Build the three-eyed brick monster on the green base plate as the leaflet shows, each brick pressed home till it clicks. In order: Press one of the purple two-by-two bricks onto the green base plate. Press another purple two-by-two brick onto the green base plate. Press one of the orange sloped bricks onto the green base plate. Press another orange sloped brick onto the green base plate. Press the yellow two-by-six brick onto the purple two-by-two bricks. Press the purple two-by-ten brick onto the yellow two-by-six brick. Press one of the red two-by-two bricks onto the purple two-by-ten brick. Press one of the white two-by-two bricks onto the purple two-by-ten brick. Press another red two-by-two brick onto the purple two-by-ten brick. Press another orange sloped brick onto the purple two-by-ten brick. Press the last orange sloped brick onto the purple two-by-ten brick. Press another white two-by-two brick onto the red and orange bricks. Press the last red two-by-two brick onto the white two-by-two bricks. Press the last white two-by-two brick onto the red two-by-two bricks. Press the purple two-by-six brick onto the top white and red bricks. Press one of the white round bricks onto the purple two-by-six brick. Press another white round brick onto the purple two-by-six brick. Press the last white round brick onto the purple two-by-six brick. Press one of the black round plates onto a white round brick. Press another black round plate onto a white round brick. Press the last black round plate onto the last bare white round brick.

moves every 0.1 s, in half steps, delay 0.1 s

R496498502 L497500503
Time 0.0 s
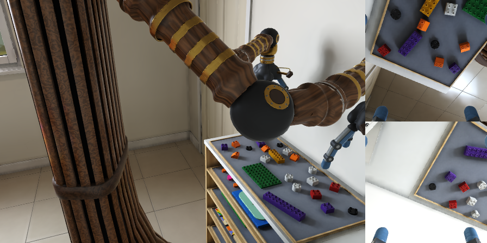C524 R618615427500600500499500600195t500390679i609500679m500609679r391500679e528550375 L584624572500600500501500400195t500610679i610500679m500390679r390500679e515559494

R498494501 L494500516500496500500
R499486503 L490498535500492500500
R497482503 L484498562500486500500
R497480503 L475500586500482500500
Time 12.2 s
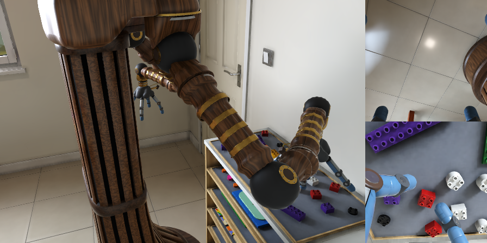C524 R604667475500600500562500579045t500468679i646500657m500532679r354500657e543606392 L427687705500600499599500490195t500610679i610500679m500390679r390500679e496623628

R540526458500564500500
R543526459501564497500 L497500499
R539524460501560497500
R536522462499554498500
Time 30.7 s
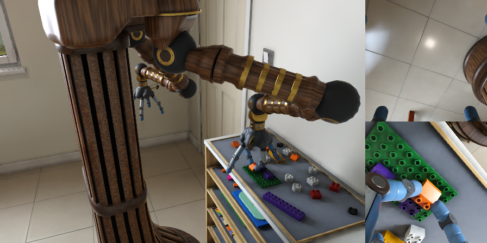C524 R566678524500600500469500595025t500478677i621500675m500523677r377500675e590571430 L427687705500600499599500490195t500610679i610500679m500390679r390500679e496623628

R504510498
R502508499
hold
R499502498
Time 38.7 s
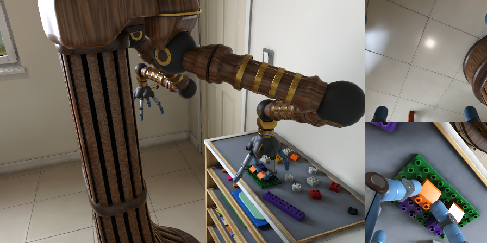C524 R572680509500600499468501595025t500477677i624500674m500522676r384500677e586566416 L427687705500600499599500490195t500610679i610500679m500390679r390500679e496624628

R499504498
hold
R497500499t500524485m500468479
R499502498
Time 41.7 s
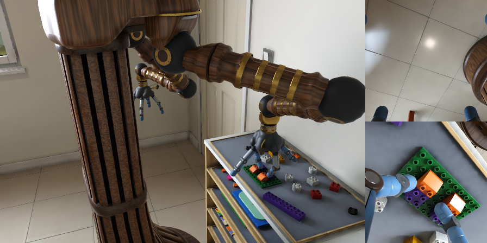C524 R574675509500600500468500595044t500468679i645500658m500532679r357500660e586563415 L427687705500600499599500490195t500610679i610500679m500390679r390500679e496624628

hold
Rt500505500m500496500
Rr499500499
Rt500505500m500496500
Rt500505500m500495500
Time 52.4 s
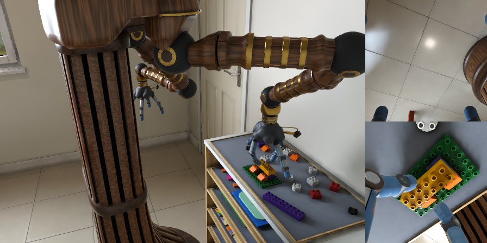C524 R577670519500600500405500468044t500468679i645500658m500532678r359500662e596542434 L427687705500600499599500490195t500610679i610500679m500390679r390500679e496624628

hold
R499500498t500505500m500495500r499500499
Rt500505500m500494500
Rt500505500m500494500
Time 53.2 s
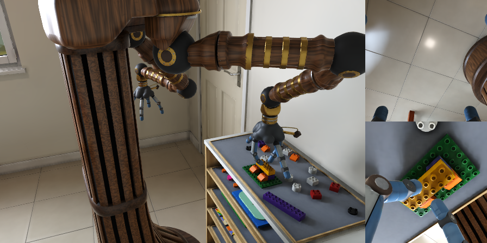C524 R577670519500600500405500468022t500480679i644500659m500521680r354500657e596542434 L427687705500600499599500490195t500610679i610500679m500390679r390500679e496624628

Rt500506500m500494500
Rt500506500m500494500
Rt500506499m500493499
Rt500506499m500493499
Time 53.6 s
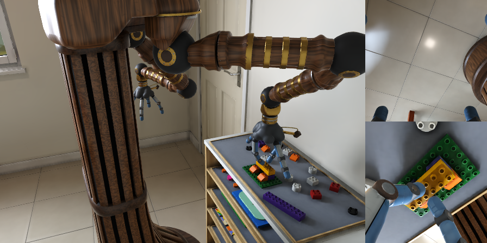C524 R577670519500600500405500468008t500487679i644500659m500514680r354500657e596542434 L427687705500600499599500490195t500610679i610500679m500390679r390500679e496624628

Rt500505500m500494500
Rt500504500m500494500
Rt500503498i502500498m500495497r500500501
R499500498t500513493i499500501m500480488r504500504
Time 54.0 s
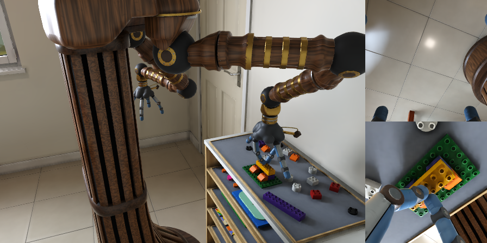C524 R577670519500600500405500468000t500492679i644500659m500509680r354500657e596542434 L427687705500600499599500490195t500610679i610500679m500390679r390500679e496624628

R499504498t500516490i493500506m500476484r508500506
R499508498t500510495i489500508m500486492r508500506
R499512498t500502499i490500508m500495498r508500506
R499516498m500496498r508500506
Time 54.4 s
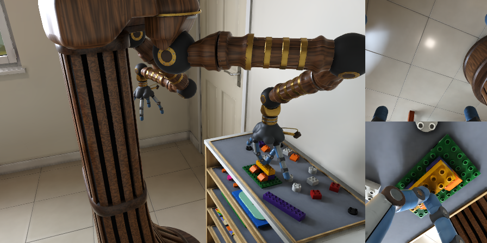C524 R577671519500600500405500468000t500493678i638500664m500507679r361500663e596543434 L427687705500600499599500490195t500610679i610500679m500390679r390500679e496624628

R499524498t500507496i497500502m499489494
R501528497t500518488i502500498m499474482r507500505
Rt500527480i501500499m499462468r507500505
R501518497t500528479i502500498m499460466r508500505
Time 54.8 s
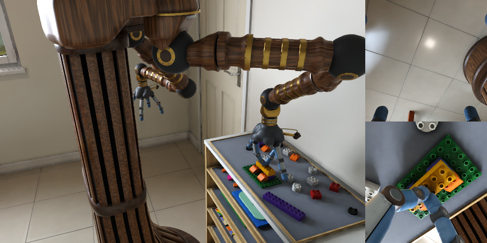C524 R577672519500600500405500468000t500493678i630500670m501507678r369500669e596544434 L427687705500600499599500490195t500610679i610500679m500390679r390500679e496623628

R501508497i501500499m499461467r507500504
R499498498i501500499
R499490498r504500502
R497486497t500527480i504500498r505500502
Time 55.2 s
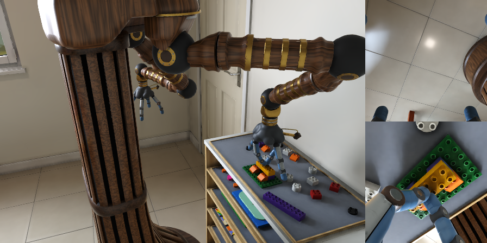C524 R577672519500600500405500468000t500494678i626500673m500506678r377500674e596544434 L427687705500600499599500490195t500610679i610500679m500390679r390500679e496624628

hold
Rr504500502
Rr503500501
Ri499500501
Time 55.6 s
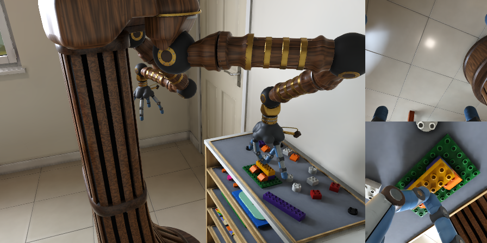C524 R577670519500600500405500468000t500494678i629500671m500506678r383500676e596542434 L427687705500600499599500490195t500610679i610500679m500390679r390500679e496624628

R499496498t500523483i500500499m500466472r499500499
R499492498t500503493i507500495m500489488r486500493
R499484492500498500500t500481500i514500490m499517499r474500484
R498472481500496500500t500477502i517500487m499528502r479500487
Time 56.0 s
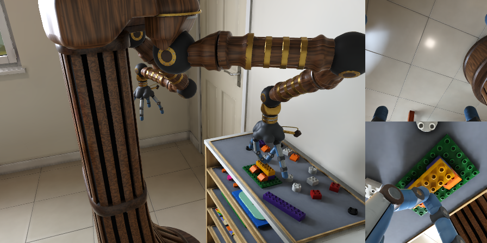C524 R577668519500600500405500468000t500490675i635500667m501507675r372500671e596541433 L427687705500600499599500490195t500610679i610500679m500390679r390500679e496624628

R502476455500492500500t500481502i509500493r484500489
R504500421500488500500t500487501i505500496r491500493
R505518399500484500500i503500497m500506501e471478430
R506522392500482500500t500496501i502500498e466474425
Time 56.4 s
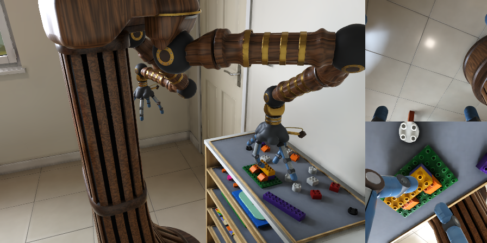C524 R578667507500600500408500461044t500469678i644500659m500533679r355500659e592536425 L427687705500600499599500490195t500610679i610500679m500390679r390500679e496624628

R506522392500480500500i502500498e456492412
R507522394500482500500i503500497e443514398
R507522398500484500500e434530396
R505522404500484500500t500501500m500499500e428536403
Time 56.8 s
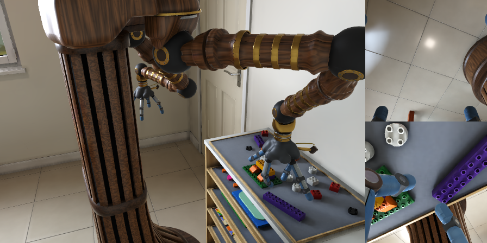C524 R580672483500600500415500448047t500467679i644500660m500533679r354500658e582535405 L427687705500600499599500490195t500610679i610500679m500390679r390500679e495623628

R503522420500486500500e438532425
R503520444499490498500e461520458
R501514469
R500508489
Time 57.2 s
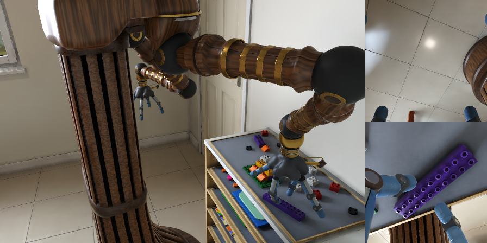C524 R581677467500600501420501440045t500468679i643500660m500532679r354500658e568541387 L427687704500600499599500490195t500610679i610500679m500390679r390500679e496624628

R499500498498500501500
hold
hold
R497518499t500505500i503500497m500493500e491536491 Le500500500
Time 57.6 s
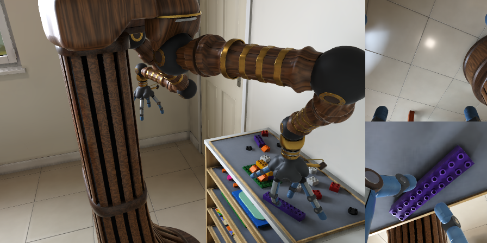C524 R581677467500600500420500440045t500468679i643500660m500532679r354500658e568540387 L427687705500600499599500490195t500610679i610500679m500390679r390500679e496624628

R497536497t500511500m500488500e482566484
R497528497t500504498i502500498m500493497e485548485
R497510499t500513494i499500500m500480490r503500503
R500500500t500503499i503500497m500494498r501500500
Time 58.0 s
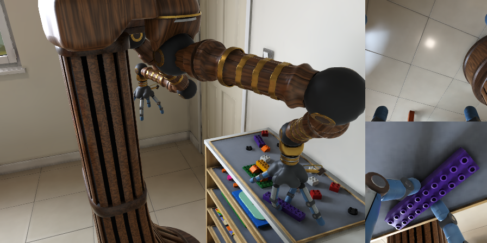C524 R580683466500600500420500440030t500475678i642500661m500524678r354500658e565549385 L427686704500600500599500490195t500610679i610500679m500390679r390500679e496624628

Rt500514494i502500499m500482492r502500502
Rt500523487i499500500m500469481r505500504
R498494501t500527483i495500504m500461473r508500506
R497480508i492500506r508500506
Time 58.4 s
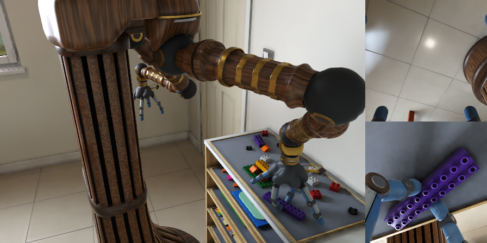C524 R581683466500600500420500440025t500477677i640500663m500522678r358500661e565550385 L427687705500600499599500490195t500610679i610500679m500390679r390500679e496625628

R497464519500504500500i492500506r508500506
R495456546500508500500i492500506r508500505
R492458574500512500500i492500505r508500505
R492460585500514500500i493500504r508500505
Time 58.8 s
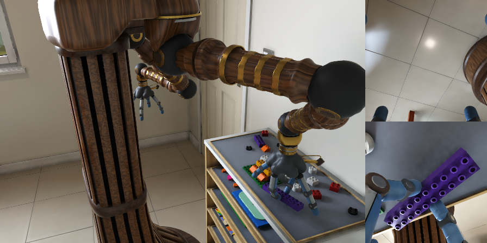C524 R580675474500600500417500444025t500477677i632500669m499522678r369500669e567547387 L427686704500600500599500490195t500610679i610500679m500390679r390500679e496625628

R493460587500516500500i497500502r508500505
R493466587500516500500i496500502r509500505
R490476590500514500500i496500502r508500504
R491486592500516500500i498500501r506500503
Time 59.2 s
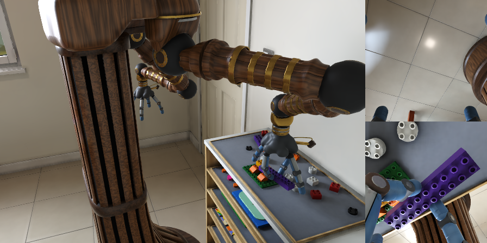C524 R579667496500600500411500455025t500477677i624500674m499522678r380500675e580552402 L427687705500600500599500490195t500610679i610500679m500390679r390500679e496625628

R493494593500516500500i497500501r505500502
R493500587502514499500i497500501
R492502576502512499500
R494510551502510499500i496500502
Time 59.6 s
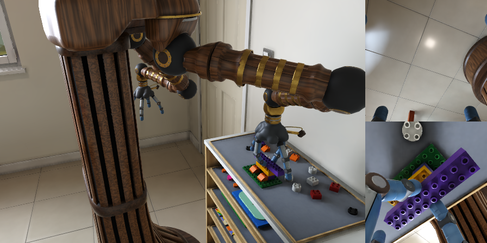C524 R578666513500600500406500465025t500477677i620500675m499522678r384500677e587558415 L427687705500600499599500490195t500610679i610500679m500390679r390500679e496625628

R495516528i496500502m501463474
R498512510
hold
hold
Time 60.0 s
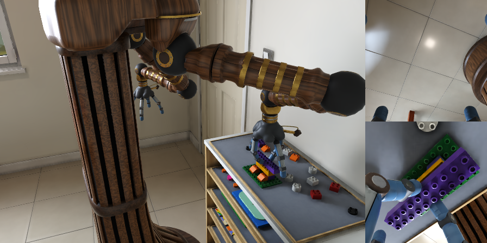C524 R577669519500600500405500468025t500477677i617500677m500522678r385500677e590563422 L427687705500600499599500490195t500610679i610500679m500390679r390500679e496625628

hold
R499502498500502500500
R499504498
R497504499
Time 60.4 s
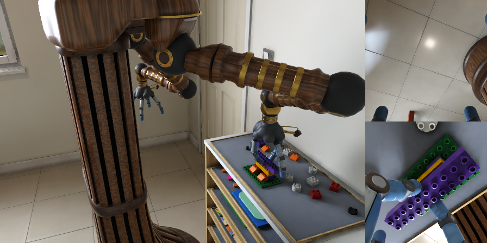C524 R577669519500600500405500469025t500477677i616500677m500522678r385500677e590563422 L427687705500600499599500490195t500610679i610500679m500390679r390500679e496625628

R497504499
R499504498
R499506498
R499508498
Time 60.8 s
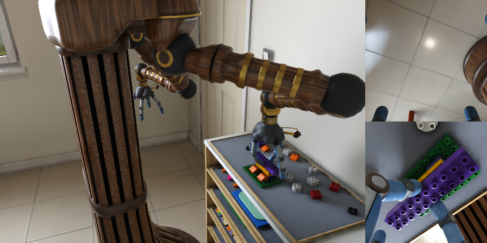C524 R577671519500600500405500469025t500477677i616500677m500522678r385500677e589564422 L427687705500600499599500490195t500610679i610500679m500390679r390500679e496625628

R499508498
hold
hold
R499504498t500520489m500471482
R499500498t500507497m500489495
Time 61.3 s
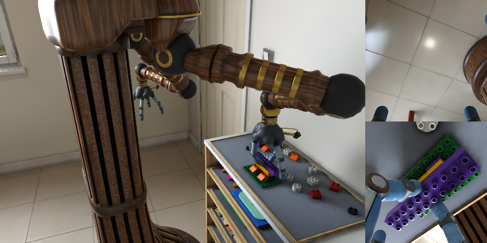C524 R577671519500600500405500469025t500477678i616500677m500522678r385500677e589564422 L427687705500600499599500490195t500610679i610500679m500390679r390500679e496625628

Rt500499500m500501500
R499500498t500499500
Rt500498499m500501499
R499496498t500498499m500501499
R499486498t500494500i505500497m500507500r494500497
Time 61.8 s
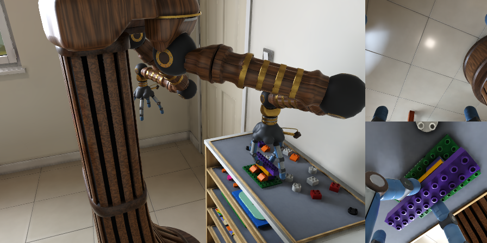C524 R577671519500600500405500469031t500475677i616500677m500525678r385500677e589564422 L427687705500600499599500490195t500610679i610500679m500390679r390500679e496625628

R499474498t500493501i517500490m500509500r484500491
R497472499i520500488m500507501r483500491
R497478499t500498501i516500490r483500490
R499488498i513500491r487500491
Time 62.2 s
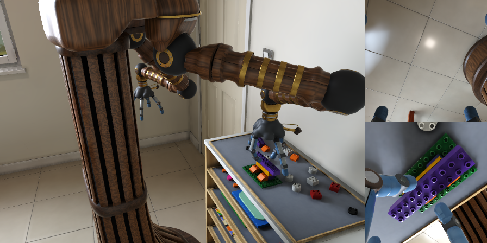C524 R577666519500600500405500469045t500468678i632500668m500532678r370500669e590561422 L427687705500600499599500490195t500610679i610500679m500390679r390500679e496625628

Ri510500492r487500490
Ri508500493
Ri505500496r494500495
Rt500502500m500497500
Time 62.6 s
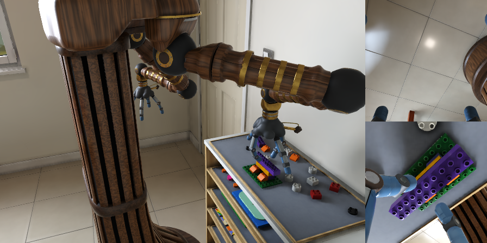C524 R577665519500600500405500469045t500468679i645500658m500533679r355500659e590561421 L427687705500600499599500490195t500610679i610500679m500390679r390500679e496625628

Rt500504500m500495500
Rt500504500m500495500
Rt500504500m500495500
Rt500504500m500495500
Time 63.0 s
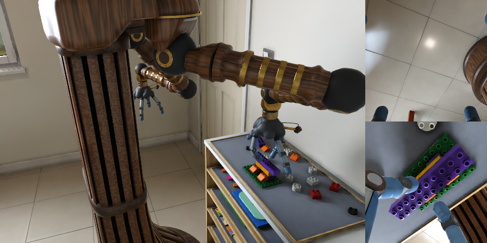C524 R577665519500600500405500469036t500472679i646500658m500528679r354500658e590561421 L427687705500600499599500490195t500610679i610500679m500390679r390500679e496625628

Rt500504500m500495500
Rt500504500m500495500
Rt500504500m500494500
Rt500504500m500494500
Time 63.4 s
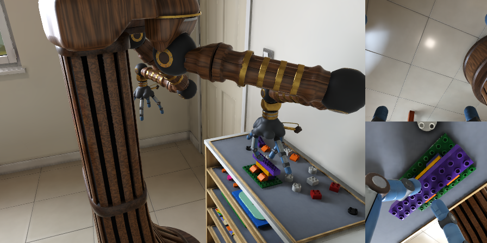C524 R577665519500600500405500469025t500477679i646500658m500522679r354500658e590561421 L427687705500600499599500490195t500610679i610500679m500390679r390500679e496625628

Rt500504500m500494499
Rt500504500m500494499
Rt500504500m500494500
Rt500505500
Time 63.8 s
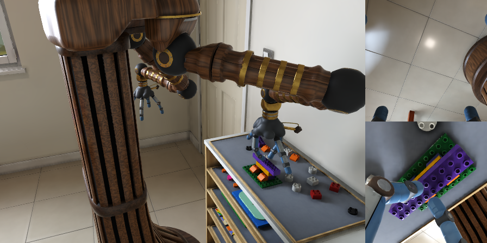C524 R577665519500600500405500469015t500482679i646500658m500516679r354500658e590561421 L427687705500600499599500490195t500610679i610500679m500390679r390500679e496625628

Rt500505500m500495500
Rt500505500m500494499
Rt500505500m500494500
Rt500505500m500495500
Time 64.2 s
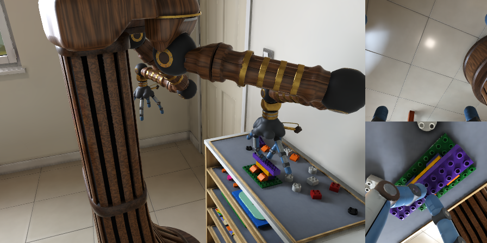C524 R577665519500600500405500469001t500488679i646500658m500509679r354500658e590561421 L427687705500600499599500490195t500610679i610500679m500390679r390500679e496625628

Rt500505500
Rt500503498m500495497
R499502498500498500500t500512493i497500502m500481488r504500504
R499506498t500507496i491500507m500488493r508500506
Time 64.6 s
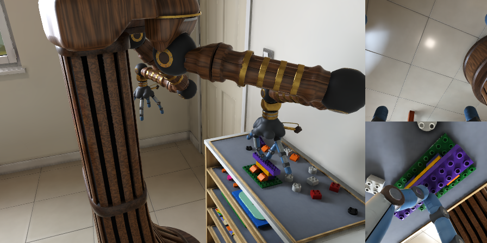C524 R577665519500600500405500469000t500491679i646500658m500507679r354500658e590561421 L427687705500600499599500490195t500610679i610500679m500390679r390500679e496625628

R499510498t500503499i492500506m500494498
R499514498i492500506r508500506
R499526498t500508496i493500505m500488493r507500505
R499538498t500518488i493500505m500474481
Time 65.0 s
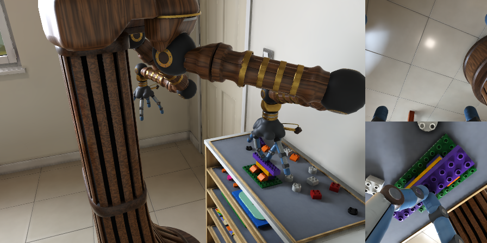C524 R577666519500600500405500468000t500491679i636500665m500505679r363500665e590561422 L427687705500600499599500490195t500610679i610500679m500390679r390500679e496624628

R499536498t500529479i492500505m500463469r508500505
Rt500527480i492500505m500461467r508500505
R494518496i492500505r508500505
R494504496i492500505r508500505
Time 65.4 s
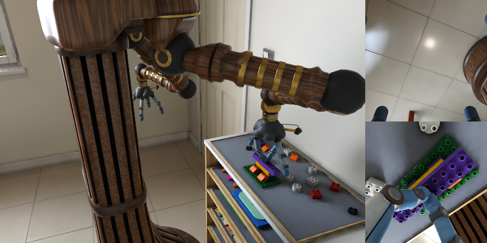C524 R578667519501600500405501468000t500493678i627500671m500505678r372500671e590562422 L427687705500600499599500490195t500610679i610500679m500390679r390500679e496624628

R494494496i491500504r509500504
R494486496i494500503r507500504
R495486498t500527480i495500502r506500503
hold
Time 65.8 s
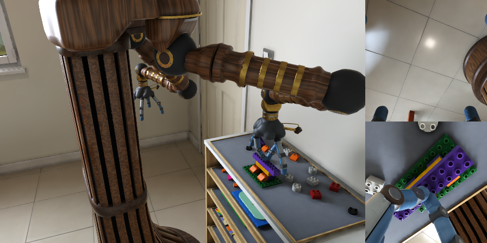C524 R577665519500600500405500468000t500493678i618500676m500505678r382500676e590561421 L427687705500600499599500490195t500610679i610500679m500390679r390500679e496625628

Ri498500501
hold
R499502498
R499510498
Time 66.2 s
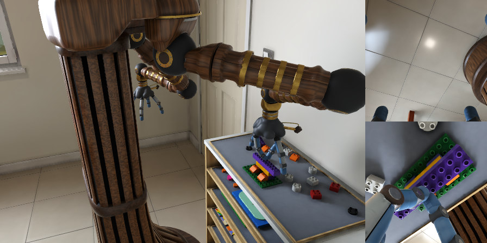C524 R577665519500600500405500468000t500493678i616500677m500505678r384500677e590561422 L427687705500600499599500490195t500610679i610500679m500390679r390500679e496625628

R499518498t500522485i492500503m500468475r506500502
R497528499t500515489i491500504m500476482r509500504
R497536497t500516489m500475482r507500503
R497538497t500525481i501500500m499462468r501500500
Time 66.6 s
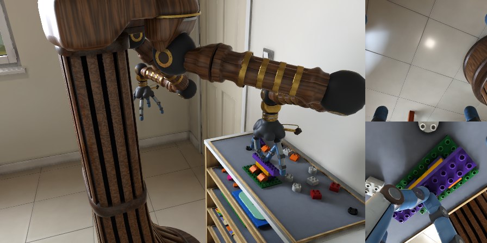C524 R577667519501600500405501468000t500493677i608500680m501505677r391500680e590562422 L426687705500600499599500490195t500610679i610500679m500390679r390500679e496624628

R497534497i505500498r496500498
R497518497r495500497
R497502497t500525483i504500498m499460468r495500498
R497490497
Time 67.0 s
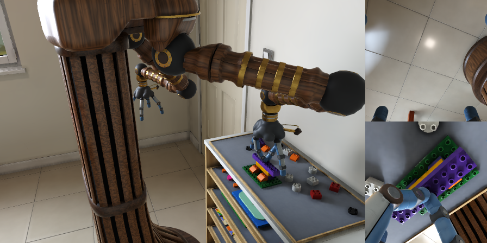C524 R577667519501600500405500468000t500493677i613500678m500506678r387500678e590562422 L427687705500600499599500490195t500610679i610500679m500390679r390500679e496625628

R497484497i502500499
Rt500527480m500461467
R497494499
hold
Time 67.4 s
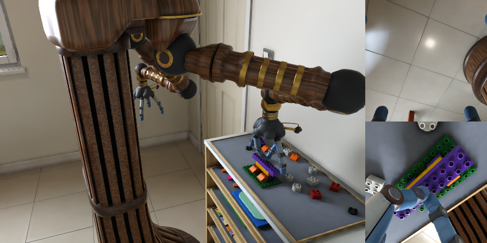C524 R577665519500600500405500468000t500492678i615500678m500505678r385500677e590561421 L427687705500600499599500490195t500610679i610500679m500390679r390500679e496625628

hold
hold
Rt500524482i497500501m500465470r503500501
R499496498t500520485i501500500m500470475r500500499
R499494498t500500494i514500493m500494490r486500493
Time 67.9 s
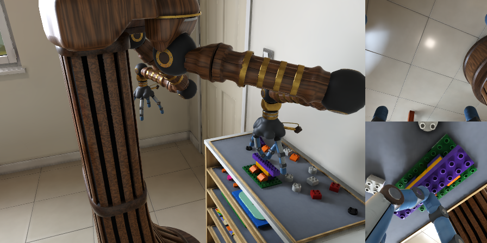C524 R577665519500600500405500468000t500492678i614500678m501505678r386500678e590561421 L427687705500600499599500490195t500610679i610500679m500390679r390500679e496625628

R500484496t500481500i522500488m500525503r478500488
R507468490500502500500t500477501i519500489m500527501r475500485
R523472474500508500500t500476503i516500489m500529504r481500487e494468476
R546492451500514500500t500487502i514500489m500515502r488500491e481480458
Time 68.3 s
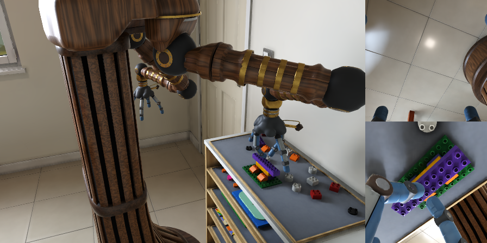C524 R579660518500600500405500469031t500474678i634500667m500524678r364500665e589556418 L427687705500600499599500490195t500610679i610500679m500390679r390500679e496624628

R562508433500518500500t500495501m500506501r493500494e470490439
R567512428500522500500
R566516431500522500500t500501500
R564526432500520500500
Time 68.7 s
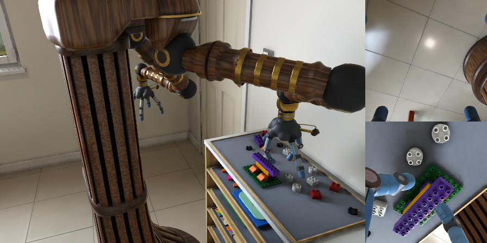C524 R591662506500600500402500481049t500465679i645500658m501534679r355500658e584555408 L427687705500600499599500490195t500610679i610500679m500390679r390500679e496624628

R563534435500518500500t500502500m500499500
R561536435499518498500
R558536439499518498500e480514476
R553534443501516497500t500501500e487510486
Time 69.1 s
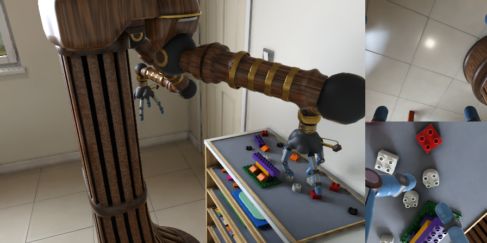C524 R607670490499600500400499498046t500467679i646500658m501533679r354500657e576558398 L427687705500600499599500490195t500610679i610500679m500390679r390500679e496624628

R543530454499514498500e488516488
R528526470499510498500e494518496
R514518483499506498500
hold
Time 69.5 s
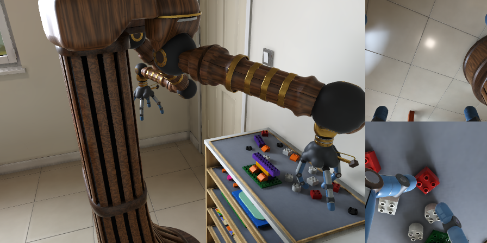C524 R615677481499600500400499507045t500468679i646500658m501533679r354500657e574561396 L427687704500600499599500490195t500610679i610500679m500390679r390500679e496625628

R499500498
hold
hold
R500518500t500505500m499494500
